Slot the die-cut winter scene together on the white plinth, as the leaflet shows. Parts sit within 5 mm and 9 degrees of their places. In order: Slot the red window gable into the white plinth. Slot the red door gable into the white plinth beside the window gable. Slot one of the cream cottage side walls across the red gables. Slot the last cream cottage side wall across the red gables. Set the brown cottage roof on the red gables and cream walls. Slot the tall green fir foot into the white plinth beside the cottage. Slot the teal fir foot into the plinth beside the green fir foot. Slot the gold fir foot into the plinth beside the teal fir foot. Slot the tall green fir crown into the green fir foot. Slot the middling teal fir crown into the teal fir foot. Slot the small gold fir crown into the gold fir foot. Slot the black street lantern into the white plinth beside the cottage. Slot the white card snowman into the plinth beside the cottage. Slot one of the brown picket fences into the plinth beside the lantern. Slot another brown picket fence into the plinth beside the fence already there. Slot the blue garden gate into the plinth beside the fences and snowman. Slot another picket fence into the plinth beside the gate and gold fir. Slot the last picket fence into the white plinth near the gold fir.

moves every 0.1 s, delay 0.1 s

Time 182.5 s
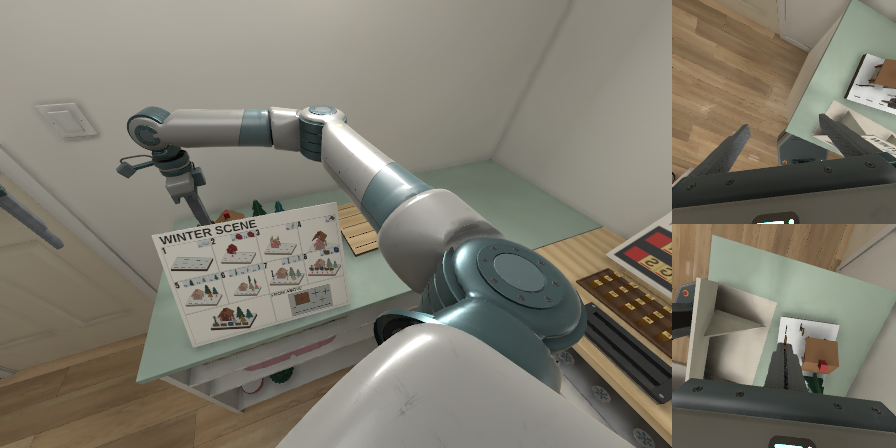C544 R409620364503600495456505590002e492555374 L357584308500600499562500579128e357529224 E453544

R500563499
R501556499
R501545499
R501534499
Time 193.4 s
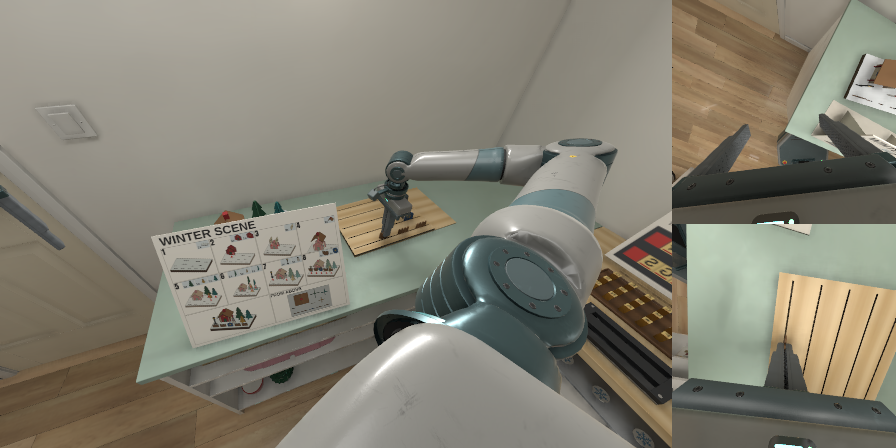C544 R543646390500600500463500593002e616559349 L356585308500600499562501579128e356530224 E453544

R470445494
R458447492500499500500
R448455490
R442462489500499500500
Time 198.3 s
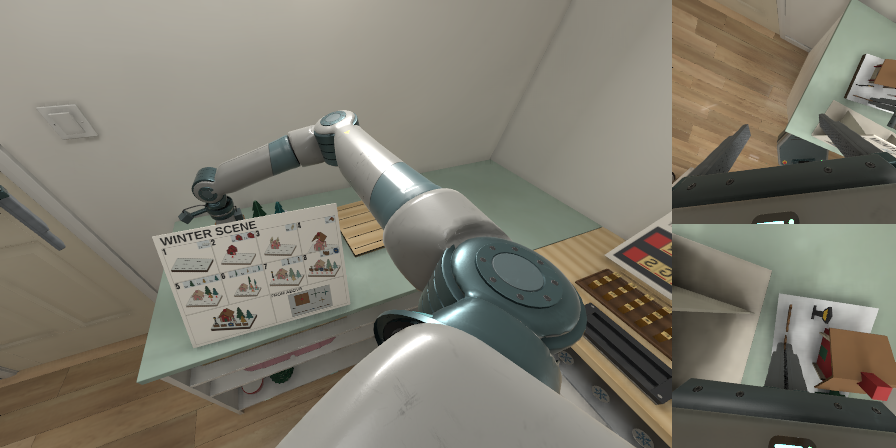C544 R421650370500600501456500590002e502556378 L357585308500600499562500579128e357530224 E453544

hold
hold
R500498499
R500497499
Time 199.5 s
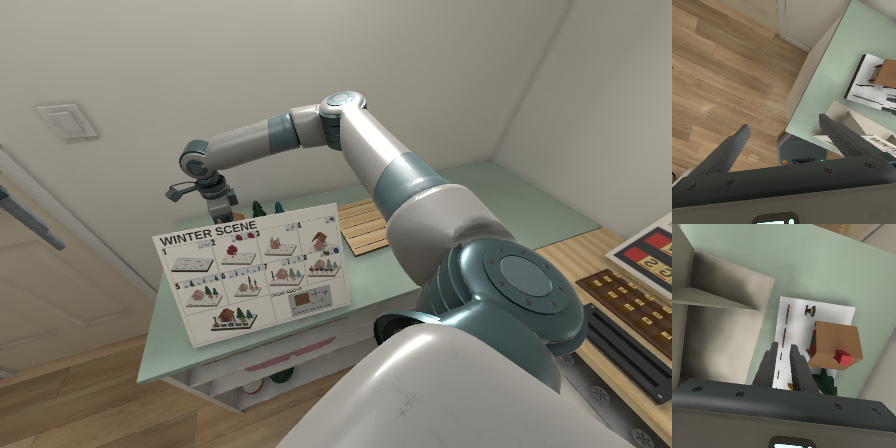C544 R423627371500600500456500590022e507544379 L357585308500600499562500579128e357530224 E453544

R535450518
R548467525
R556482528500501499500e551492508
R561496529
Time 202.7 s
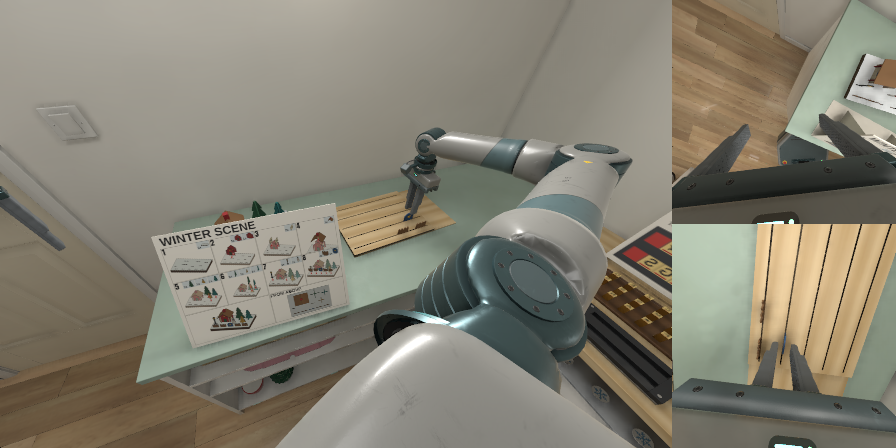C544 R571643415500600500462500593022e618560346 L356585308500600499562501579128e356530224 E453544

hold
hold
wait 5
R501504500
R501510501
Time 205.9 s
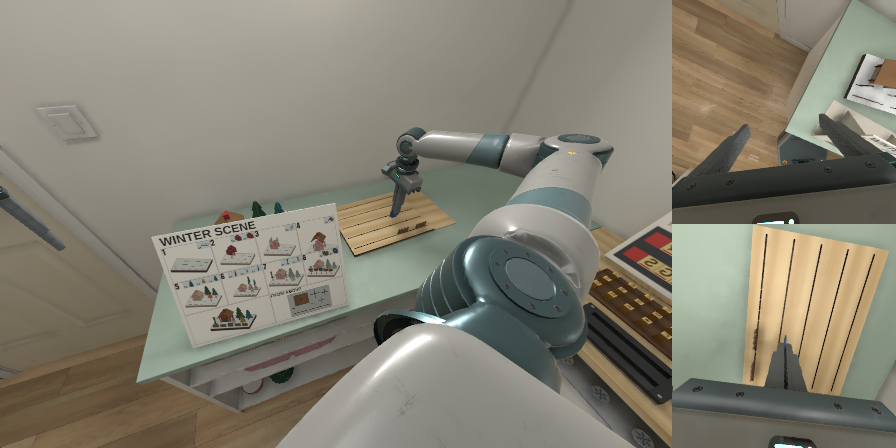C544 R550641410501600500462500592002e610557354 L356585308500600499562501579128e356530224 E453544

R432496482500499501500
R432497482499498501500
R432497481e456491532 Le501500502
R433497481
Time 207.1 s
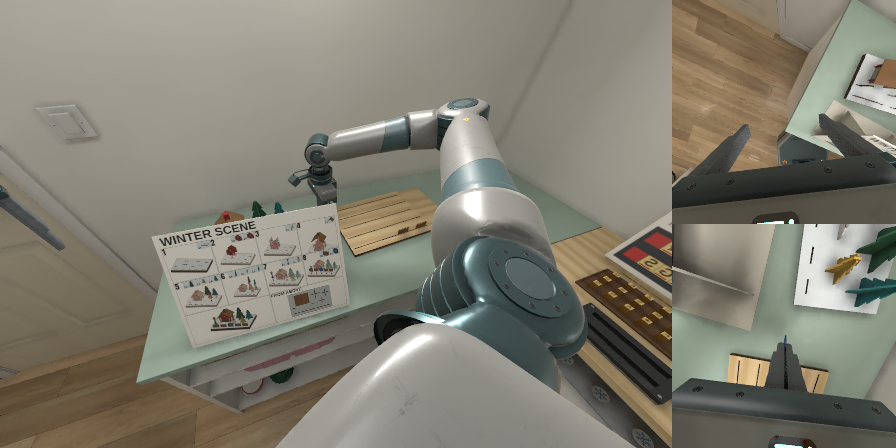C544 R483639393500600500458500591002e562549381 L357585308500600499562501579128e357530224 E453544

R434498479500499500500
R434499478
R434500477501498501500e431498503
R435501476
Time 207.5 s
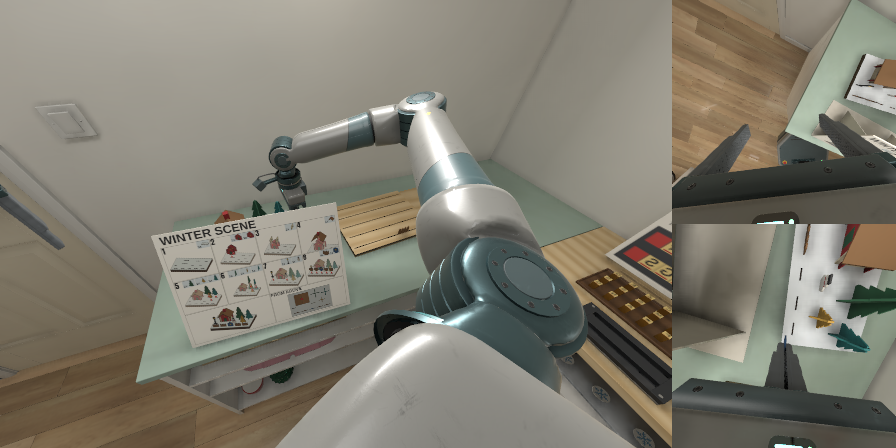C544 R461638386501600499457501590002e540548384 L357584308500600499562501579128e357529224 E453544

R437502476
R443504477500499501500
R451507479
R467511485
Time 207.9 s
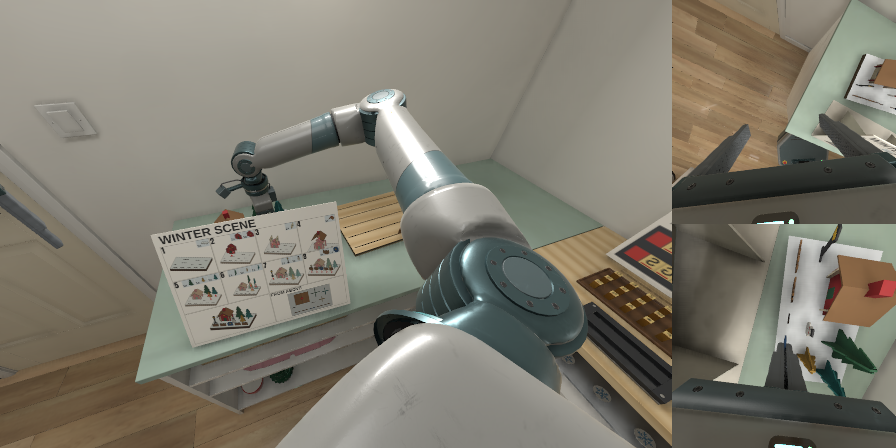C544 R441639379500600500456500590002e521548382 L357583308500600499562501579128e357529224 E453544

R481513490
R493510495
R498505498
hold
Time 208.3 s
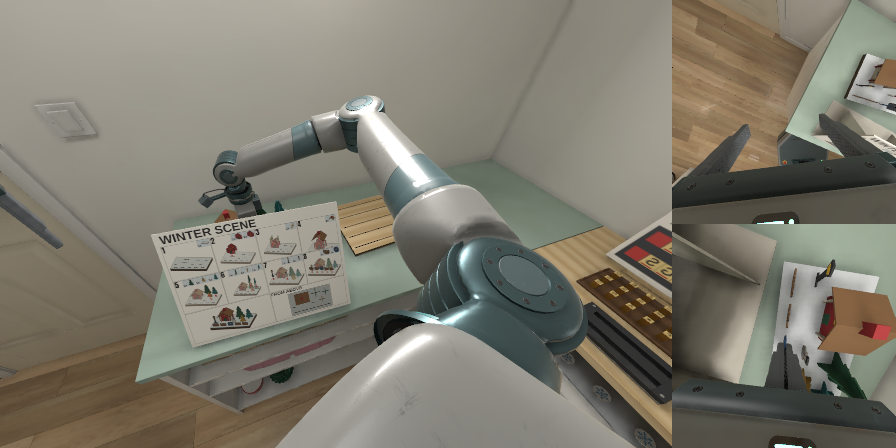C544 R434643376500600500456500590002e516550382 L357583308500600499562501579128e357529224 E453544

hold
hold
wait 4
R501501498
R501503498
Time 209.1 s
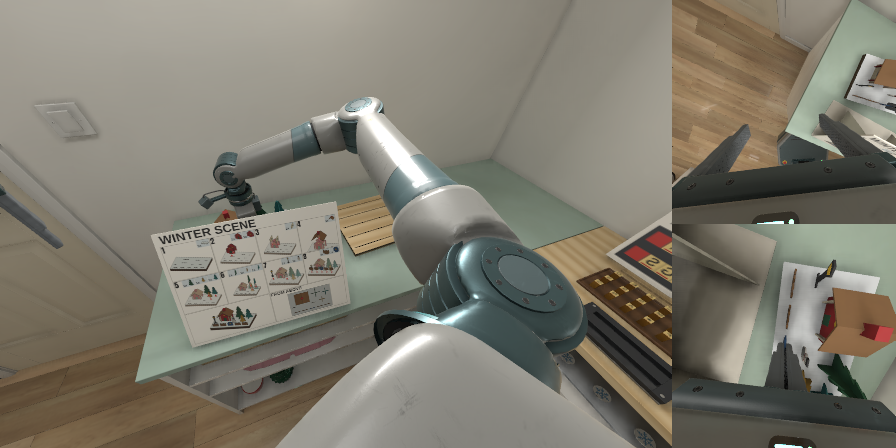C544 R434643376500600500456500590002e516551382 L357583308500600499562501579128e357529224 E453544

R501505498
R500506499
R500507499
R500507499
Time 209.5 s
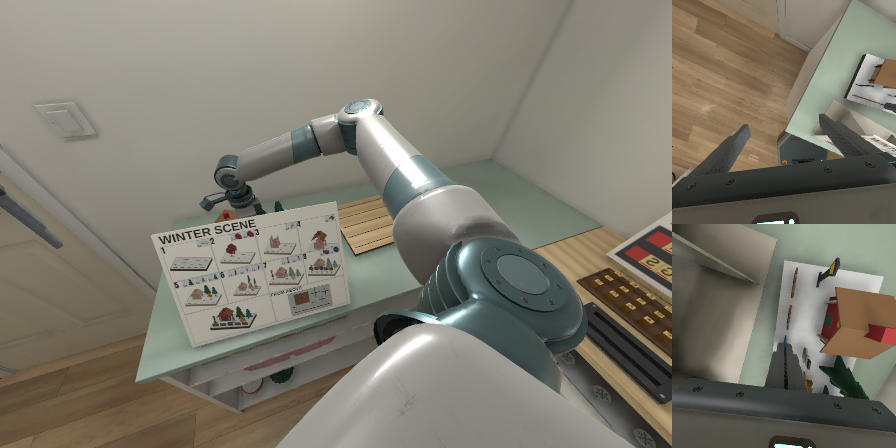C544 R434646376500600500456500590002e515552382 L357583308500600499562501579128e357529224 E453544

R501505499
hold
R501500499
hold
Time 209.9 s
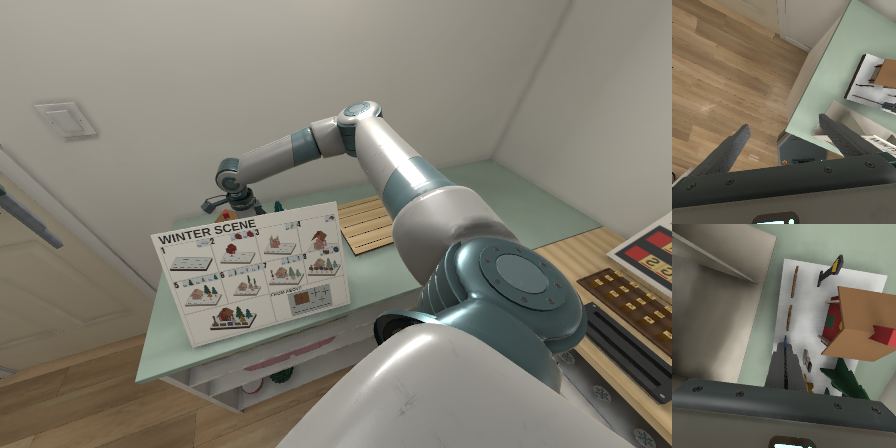C544 R434647376500600500456500590002e515553382 L357583308500600499562501579128e357529224 E453544

hold
R500499499500500500520
hold
R500498499
hold
R501497499
R501495499
R501487499
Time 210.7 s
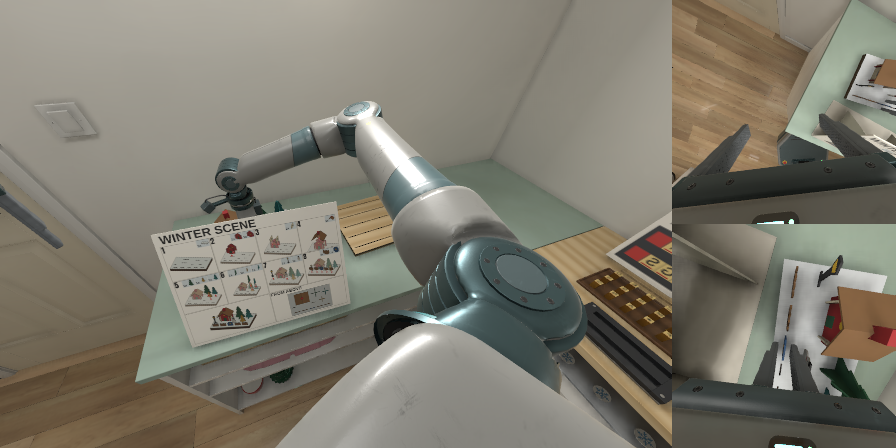C544 R434647376500600500456500590022e515552382 L357583308500600499562501579128e357529224 E453544

R501477500
R502466500
R507460502e506479500
R520462510
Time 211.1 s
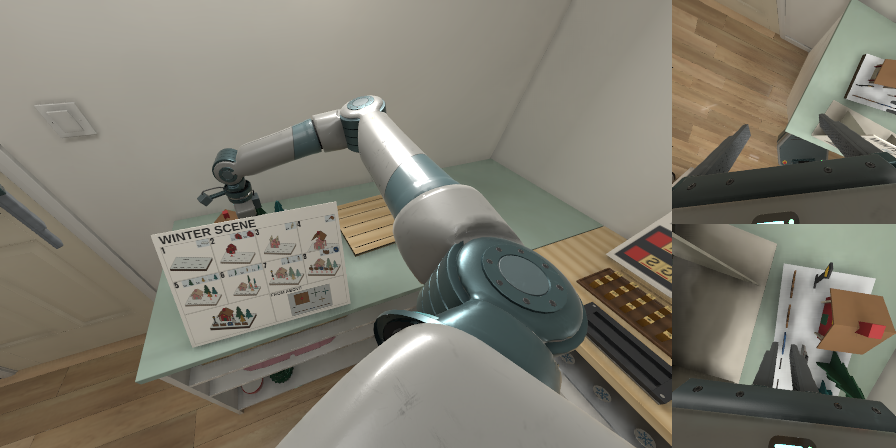C544 R435637376499600500456500590022e517548382 L357583308500600499562501579128e357529224 E453544

R535468519
R549479524500501499500
R557487527
R562494527500501499500e556500502
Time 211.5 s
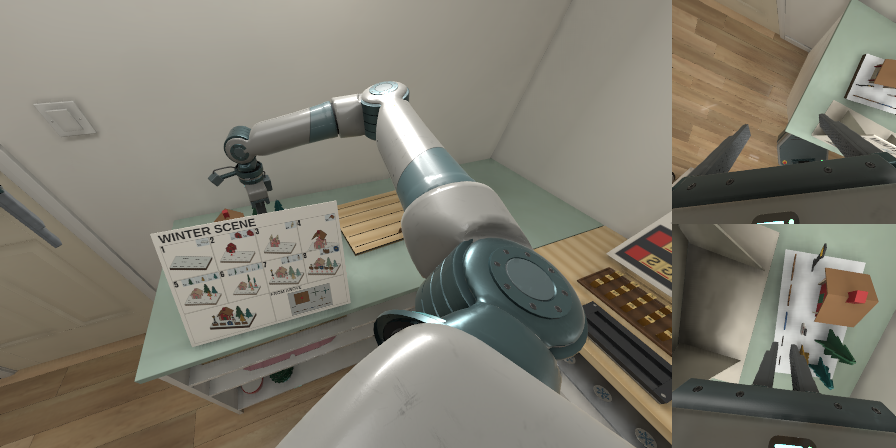C544 R448629383500600500456500590022e532543383 L357583308500600499562500579128e357528224 E453544

R563498526500501500500e557503500
R564501524e557504497
R565503522500501500500e557506494
R565504520500502499500
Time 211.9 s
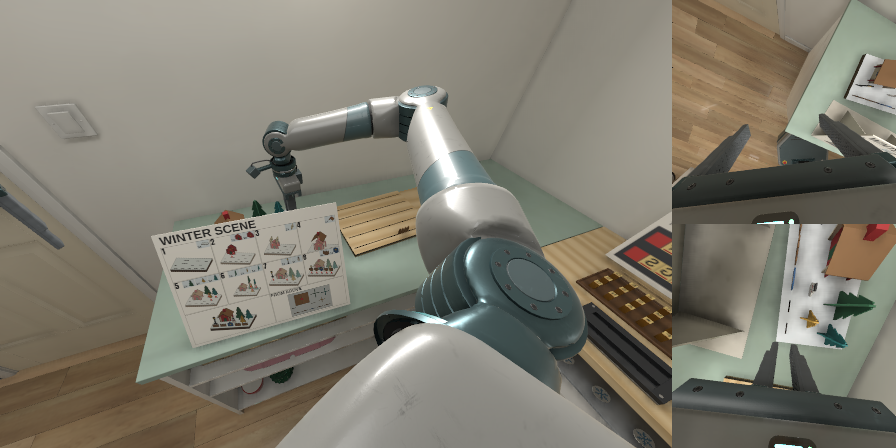C544 R469630392499600500457500590022e553545382 L357584308500600499562501579128e357529224 E453544

R565504518
R566505515
R567505513500501500500
R567505511500501500500
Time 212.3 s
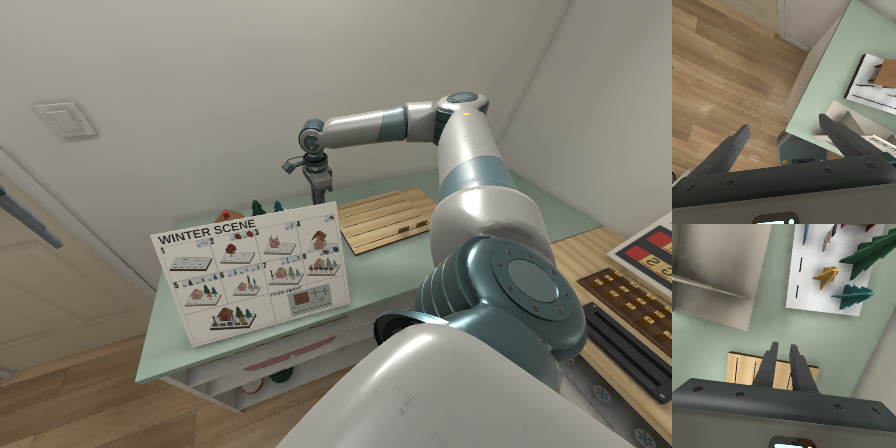C544 R491631398500600500458500591022e572548378 L357583308500600499562501579128e357529224 E453544

R568505509
R568505506500501499500
R568505504
R568506502500501499500
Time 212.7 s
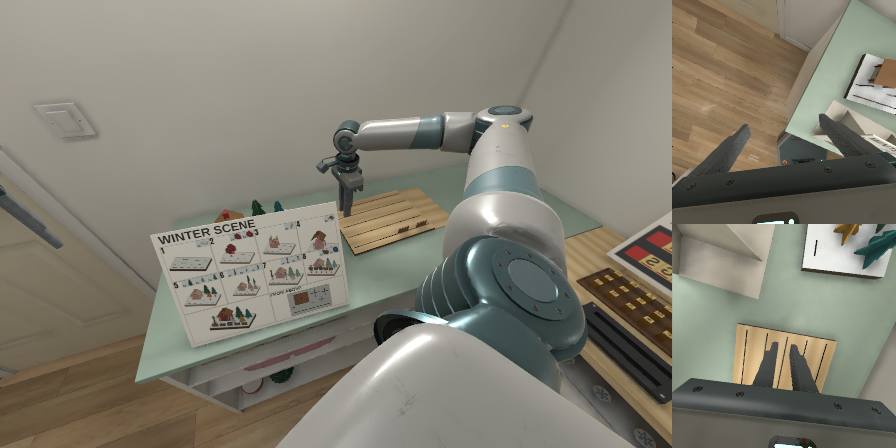C544 R513633401500600500459500591022e591552369 L357583308500600499562501579128e357529224 E453544

R568506500
R568507497500502500500
R568508495
R567509493e542513460
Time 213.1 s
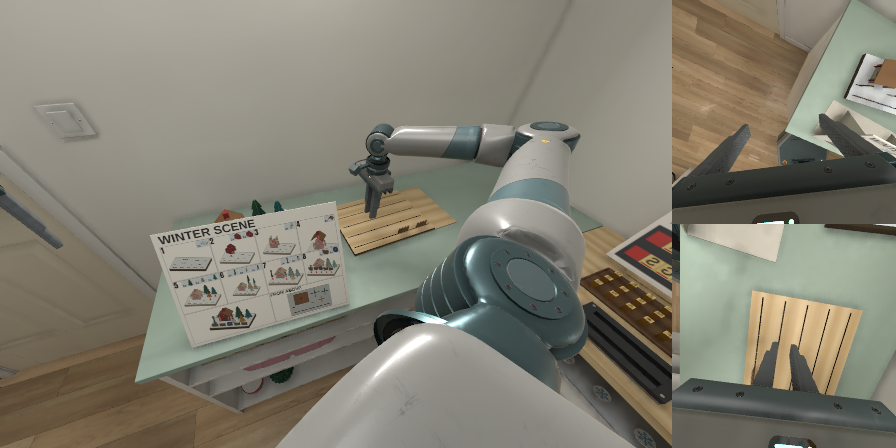C544 R536636401499600500461500592022e608556357 L356583308500600499562501579128e356529224 E453544

R565510492500501499500e538514461
R560512491e533515463
R553514491500501499500e527512467
R538515492e518508477
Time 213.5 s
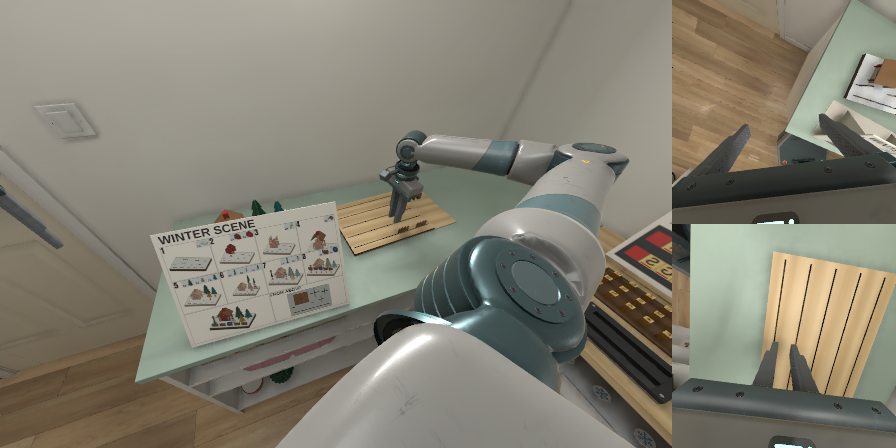C544 R556640399500600500462500592022e620561344 L356584308500600499562501579128e356529224 E453544

R523515495e509503488
R511511497e503501496
R504505498e500500500
Re499497502
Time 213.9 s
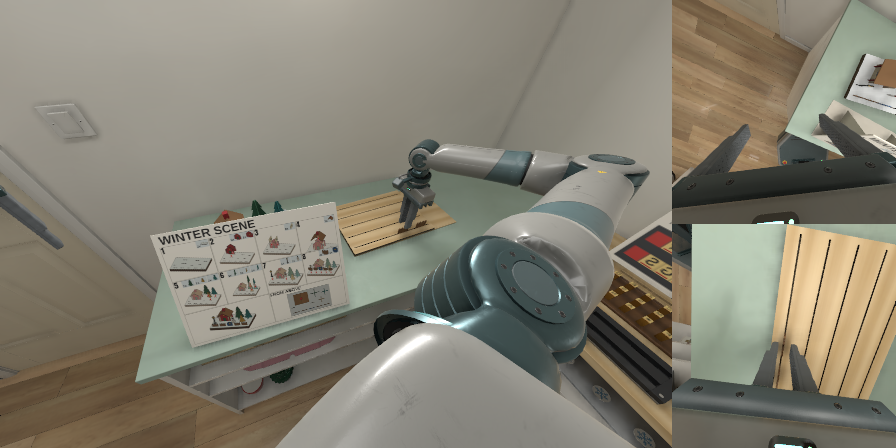C544 R562645397500600500462500592022e623562340 L356584308500600499562501579128e356529224 E453544

hold
hold
hold
hold
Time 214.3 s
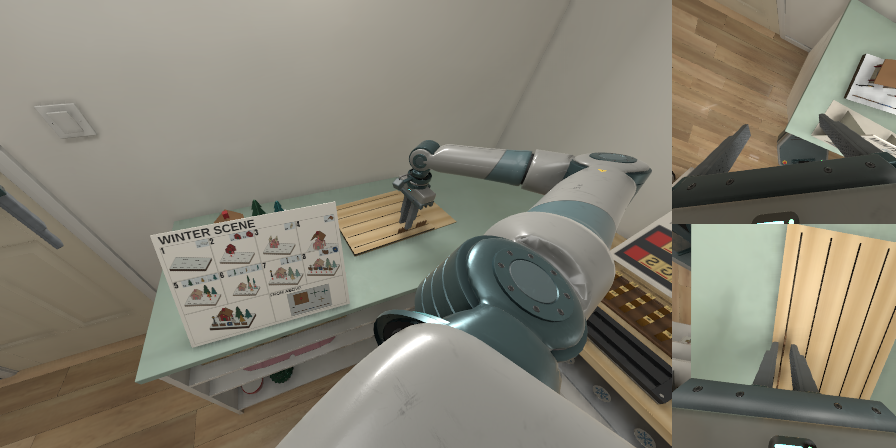C544 R562645397500600500462500592022e623561340 L356584308500600499562501579128e356529224 E453544

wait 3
R501504499
R501509500
R501515500
R501517499
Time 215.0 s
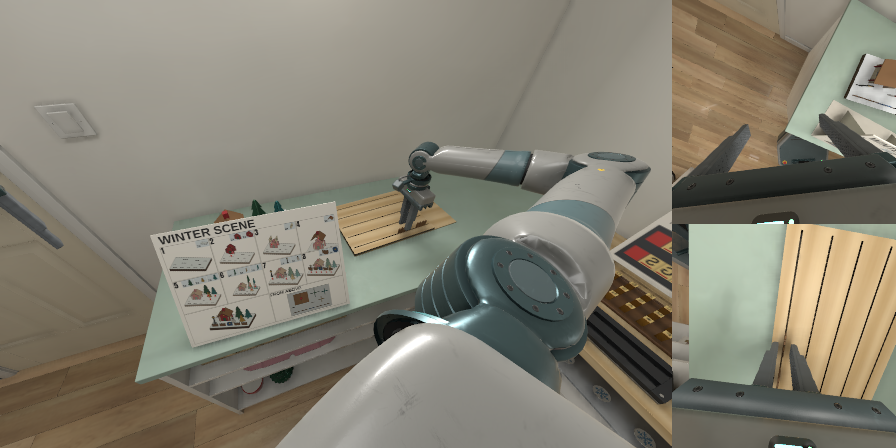C544 R562647398500600500462500592022e622561341 L356584308500600499562501579128e356529224 E453544

R501514499
R500508499
hold
hold
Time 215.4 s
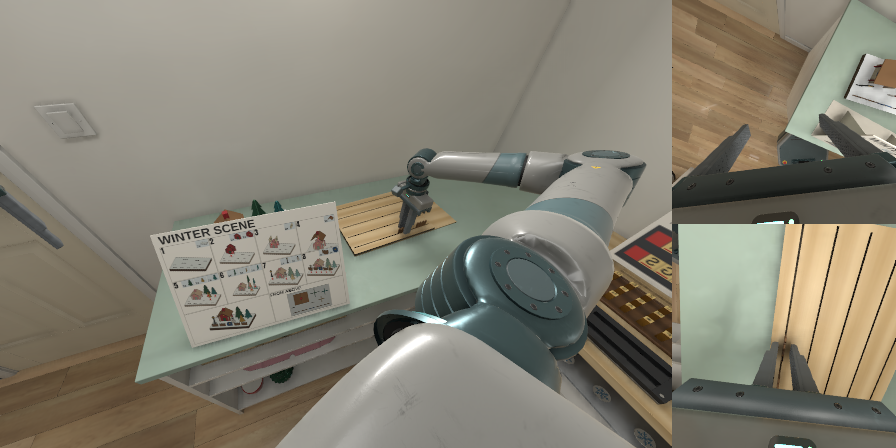C544 R562651398500600500462501592022e622561341 L356584308500600499562501579128e356529224 E453544

R500500498
R500499498501500500478
hold
hold
hold
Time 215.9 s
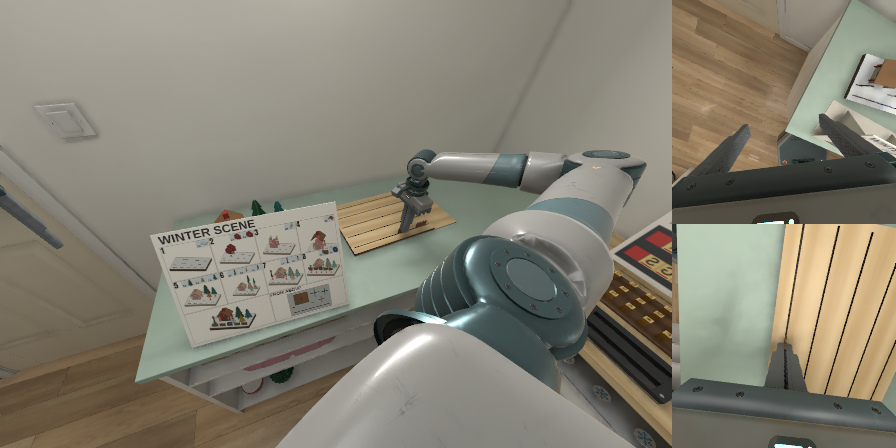C544 R562652397500600500462500592002e622561341 L356584308500600499562501579128e356529224 E453544

hold
hold
R500496499
R500489499
R497480500e500502500
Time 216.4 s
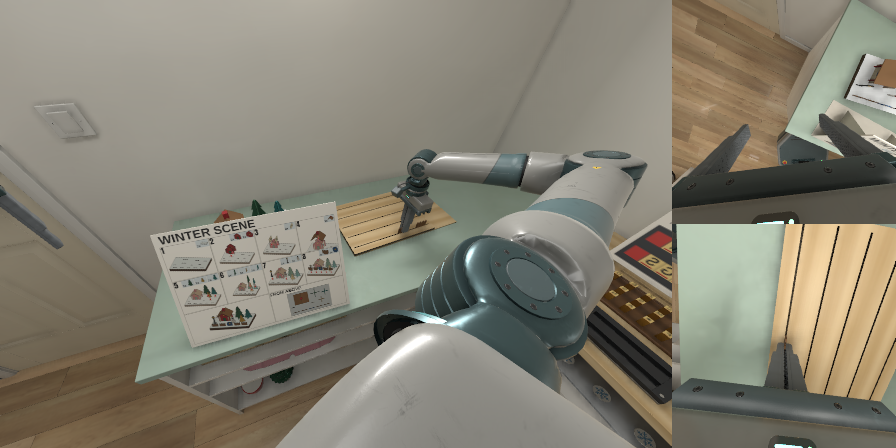C544 R562651398500600500462500592002e622561341 L356584308500600499562501579128e356529224 E453544

R485475503e493501509
R469475507
R453479509499499500500
R441484510
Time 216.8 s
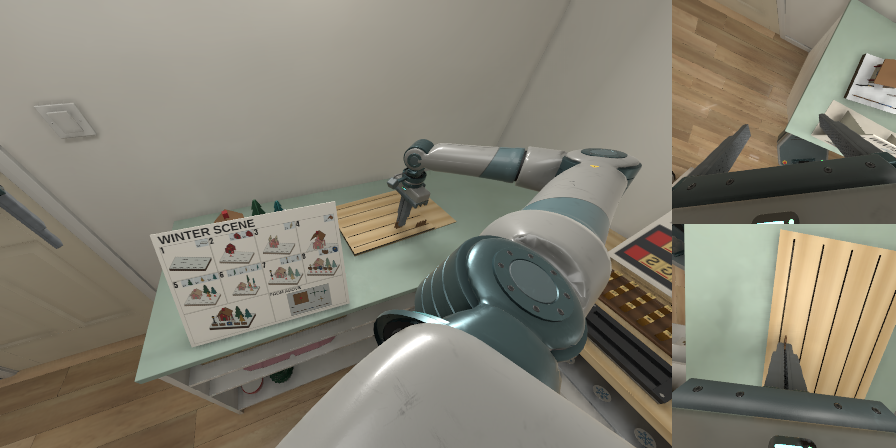C544 R554643400500600500462500592002e618560346 L356583308500600499562501579128e356529225 E453544

R434489510500499500500
R432492508500499500500
R431494505
R431495502500498501500
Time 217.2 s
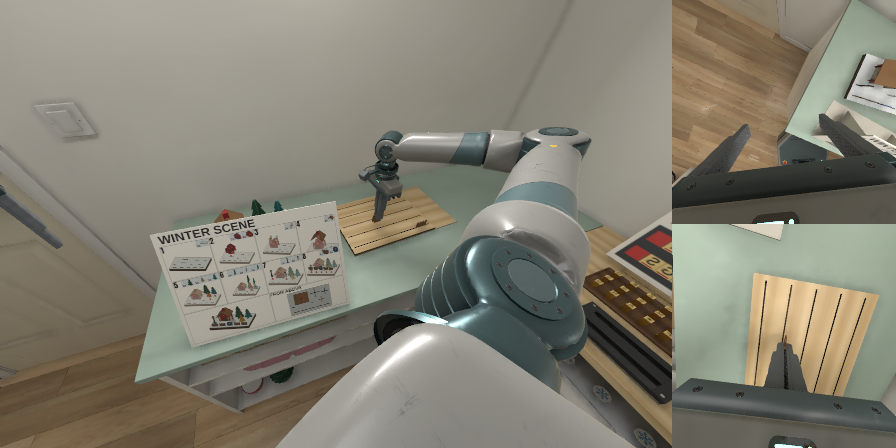C544 R532640403501600500461501592002e604556360 L356583308500600499562501579128e357529224 E453544

R430495499e445487536
R430495497e442486534
R430495494501499501500e440487532
R431495491e440488528
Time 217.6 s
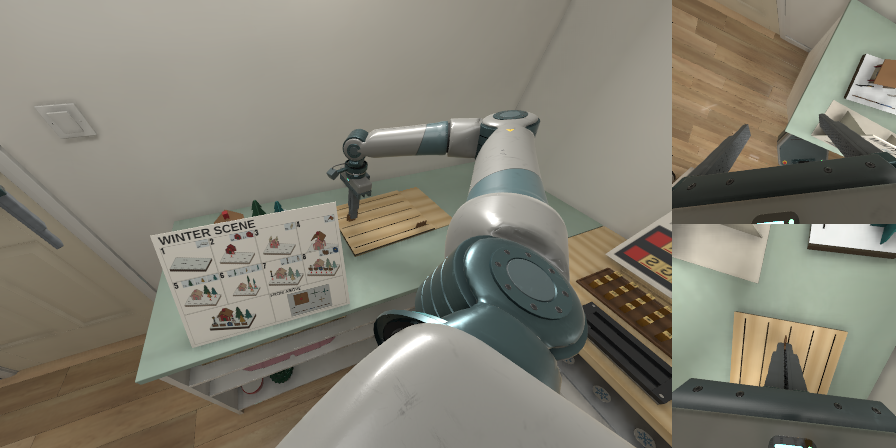C544 R509639403500600500459500591002e586552372 L356584308500600499562501579128e356529224 E453544

R432496488500498500500
R432496486
R432496483
R432497480501499501500
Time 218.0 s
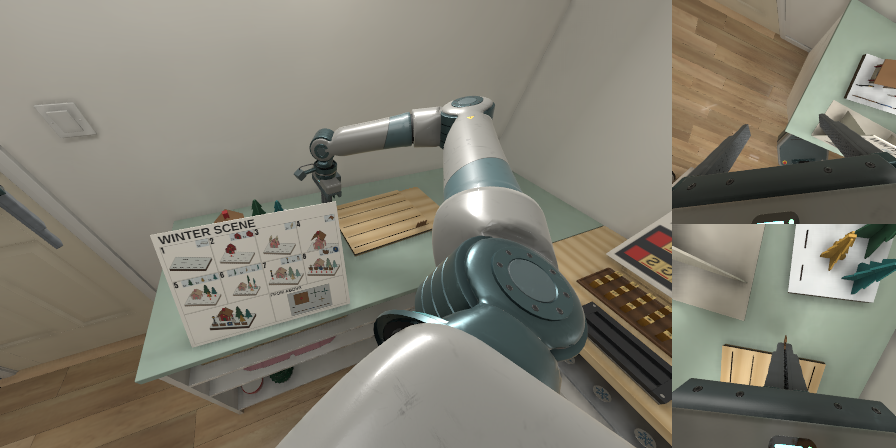C544 R486638399501600499458501591002e566548380 L357583308500600499562501579128e357529224 E453544

R434498477501499501500
R435499474e437495509
R436501472500498501500
R438503470
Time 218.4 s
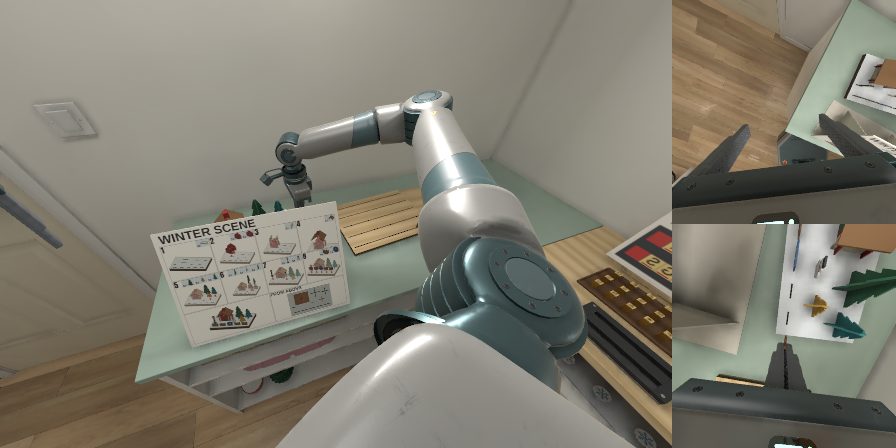C544 R465638392500600500457500590002e546546383 L357583308500600499562501579128e357529224 E453544

R444506471
R453510474
R468514481
R483516488500499500500
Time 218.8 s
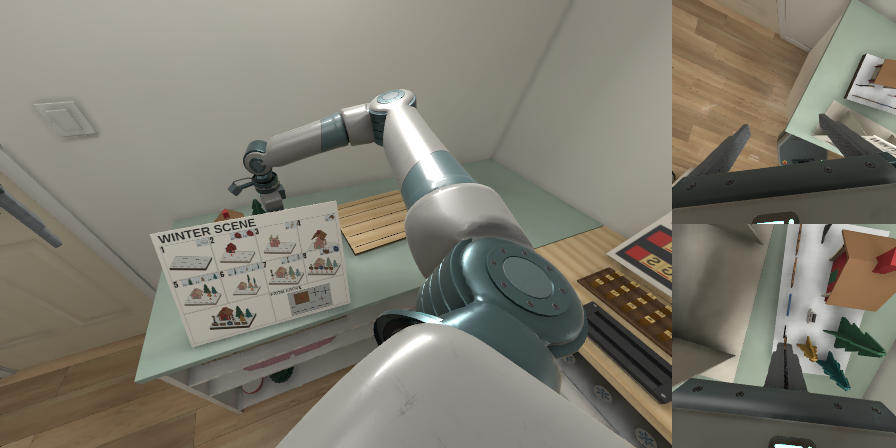C544 R448641383500600500456500590002e530548383 L357583308500600499562501579128e357528224 E453544

R493512494
hold
hold
hold
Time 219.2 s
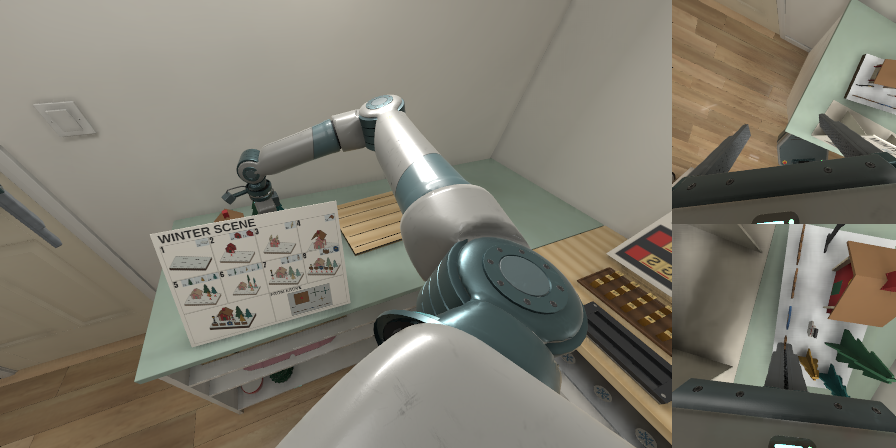C544 R446644382500600500455500589002e527550383 L357583308500600499562501579128e357528224 E453544

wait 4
R501499500
R501501500e497500500
R501503500e496500499
R501505499
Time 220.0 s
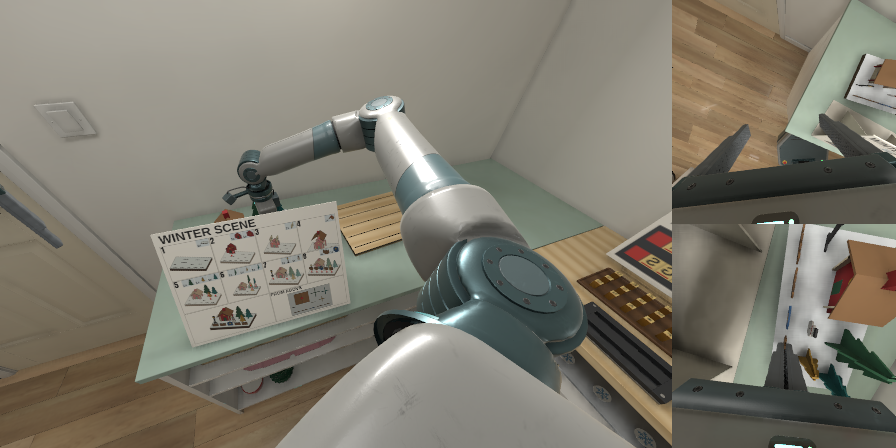C544 R446646382500600500455500589003e527551383 L357584308500600499562501579128e357529224 E453544

R501507499
R500505499
R500506499
R500505499
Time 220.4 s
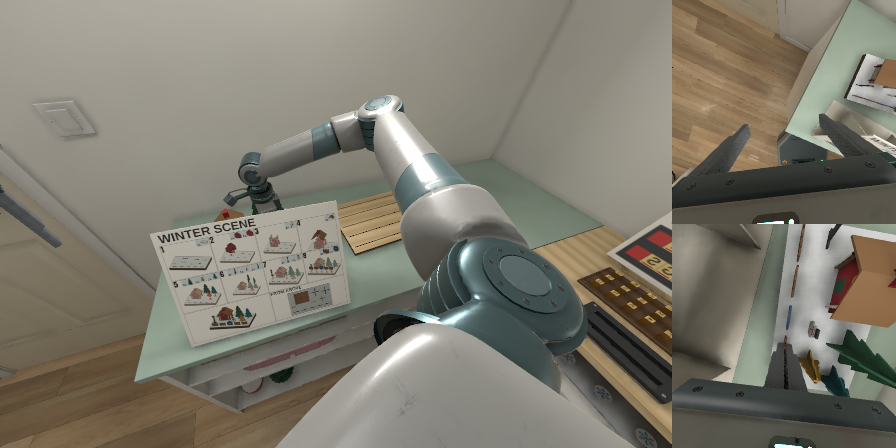C544 R446647382500600500455500589003e527551383 L357583308500600499562501579128e357528224 E453544

hold
hold
hold
R500499499500500500519
R500498499
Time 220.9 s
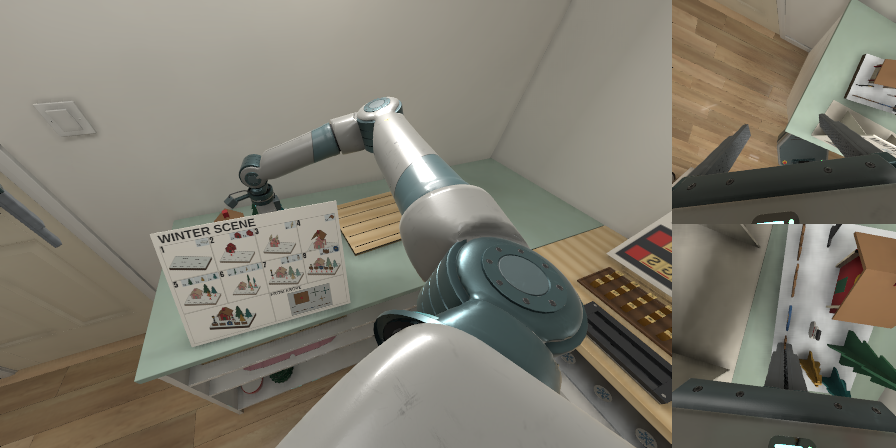C544 R446648382500600500455500589003e526551383 L357583308500600499562501579128e357528224 E453544

hold
hold
R501497499
R501495499
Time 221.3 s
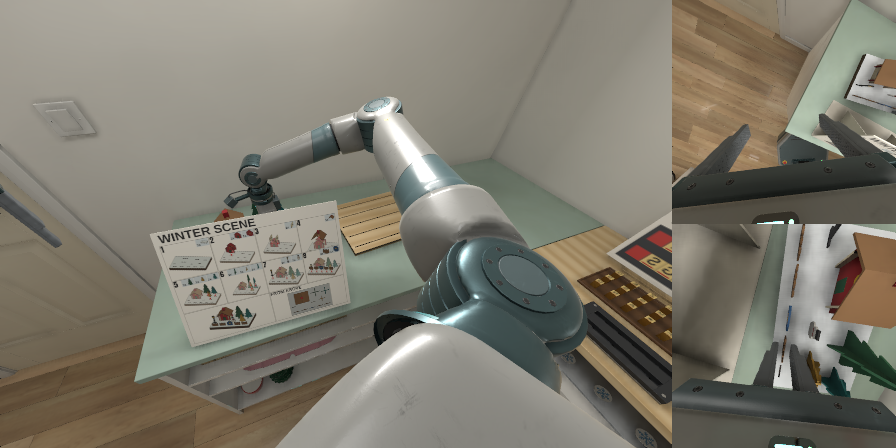C544 R446648382500600500455501589022e526551383 L357583308500600499562501579128e357528224 E453544

R500487499
R501477499
R504468500
R510464502
